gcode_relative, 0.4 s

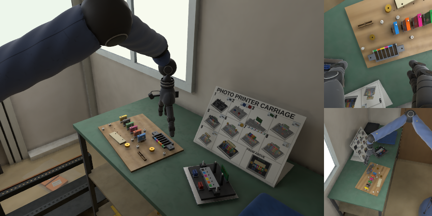R 169 -1023 146, 0 0 -100, 96 -26 0, 152, tips 0 -92 177, 15 90 178, -15 91 178. Base. Camera -691 -567 736, 79 -39 -47, -45 -89 -1

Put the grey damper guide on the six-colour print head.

G91 G1 X36.1 Y4.6 Z-61.9 A0.6 B0.6 C18.1 S152.3
